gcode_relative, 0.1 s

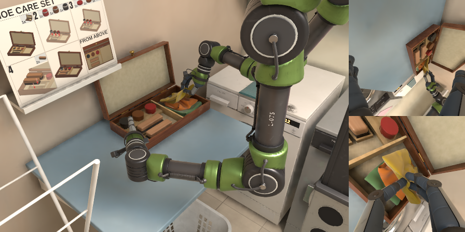R 668 -237 998, 63 6 -77, 69 -49 53, 0, tips 0 -8 144, 12 5 147, -12 8 145. L 505 213 1031, 45 -54 -71, 69 -29 66, 126, tips 0 103 127, 12 -101 129, -12 -100 130. Base. Camera -179 808 1815, 53 -61 -59, -75 -66 -1

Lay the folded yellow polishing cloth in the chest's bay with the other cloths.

T1 G91 G1 X-0.7 Y0.4 Z-1.9 A-0.1 B0.3 C-0.5 S0.0
